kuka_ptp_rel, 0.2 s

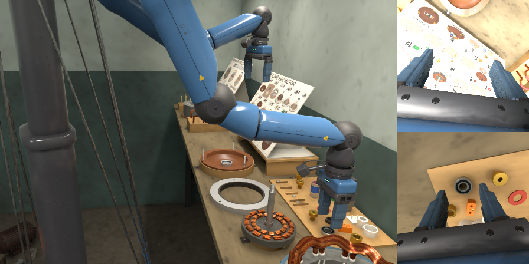R joints 35 18 65 0 -84 -10, 459 -477 53, 0 0 -100, 42 91 0, 52. L joints -18 48 65 0 -113 18, 651 30 334, 0 0 -100, 0 100 0, 94. Torso joints 845. Base. Camera -223 -866 515, 53 79 -32, 83 -55 2

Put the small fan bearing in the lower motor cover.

R: PTP_REL {A1 0.01, A2 0.32, A3 -1.54, A4 0.00, A5 1.23, A6 -0.01}
